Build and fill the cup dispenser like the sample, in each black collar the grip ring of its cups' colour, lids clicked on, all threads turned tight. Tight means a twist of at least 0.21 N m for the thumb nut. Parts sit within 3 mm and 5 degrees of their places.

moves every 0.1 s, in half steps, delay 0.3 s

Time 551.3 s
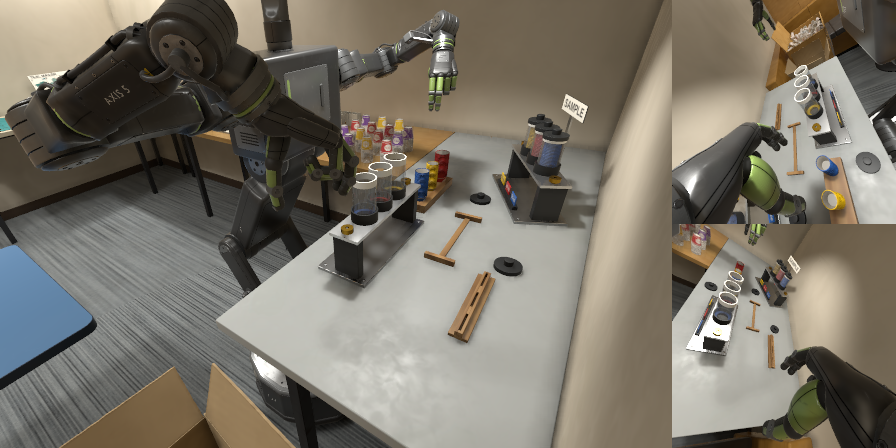C531 R488549357500600500589500546077t515501624i524592625m506593626r490540566l479539559e403528368 L573560520500600499515501599076t515499625i524407626m507408625r490460566l479461559e538544598

L541574552502476499500e465522511
L523594531502486499500e464526509
L510604512e470520507
L503600503e478510505
L498586501e483508504
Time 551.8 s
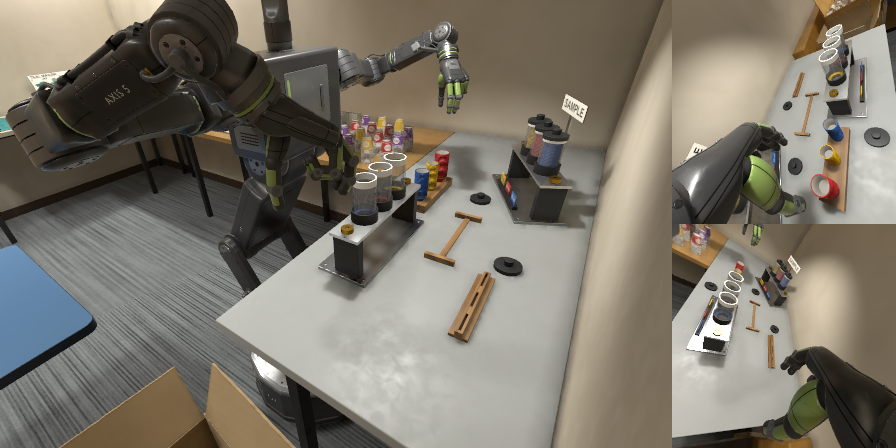C531 R488549357500600500589500546077t515501624i524592625m506593626r490540566l479539559e403528368 L587573539499600500487500599076t515499625i524407626m507408625r490460566l479461559e527551602

L497558500
L499526498
L500504500
L500498500
hold
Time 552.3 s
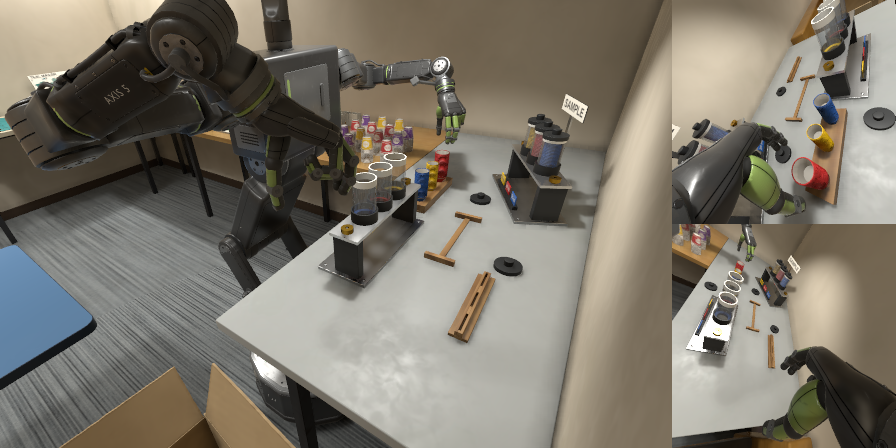C531 R488549357500600500589500546077t515501624i524592625m506593626r490540566l479539559e403527368 L587595540500600500486500599076t515499625i524407626m507408625r490460566l479461559e524552603

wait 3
L497498497
hold
L499498498
hold
hold
L495522497t500496500i500503500m500505500
